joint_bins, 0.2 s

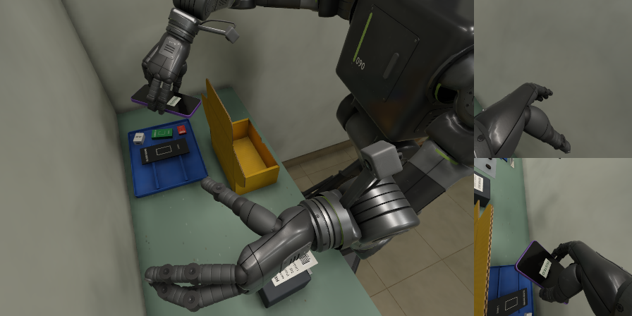R joints 82 38 -72 102 69 -64 -1, 528 -78 298, 29 -10 -95, 49 87 6, 66, tips 15 6 125, 23 87 125, 6 87 125, -10 42 56, -22 42 51. L joints 20 6 21 135 19 -70 79, 490 308 407, 84 -54 -6, -54 -84 0, 96, tips 15 12 123, 21 -106 124, 4 -106 125, -13 -107 122, -28 -104 102. Torso joints 377. Base. Camera 457 438 676, -12 -62 -77, -98 19 0

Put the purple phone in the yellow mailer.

141 131 132 162 118 94 185 138 128 128 128 128 128 128 128 128 128 128 128 128 128 128 128 128 128 128 128 128 128 128 255 128 128 128 128 128 128 128 128 128 128 128 128 128 128 128 128 128 128 128
